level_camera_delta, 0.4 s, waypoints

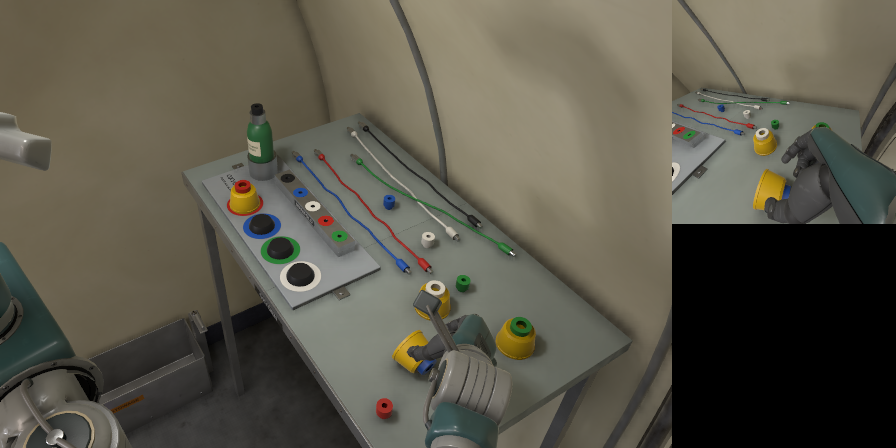R 141 707 527, -42 76 50, 79 2 62, 32, tips 15 14 124, 15 78 125, 6 43 74, -10 40 66, -21 39 60. Base. Camera 794, 0 67 74, 100 0 0

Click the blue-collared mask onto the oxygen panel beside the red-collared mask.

R499520497507496503499t500501500i500501500m500501499r500500500l501500500 B500500500
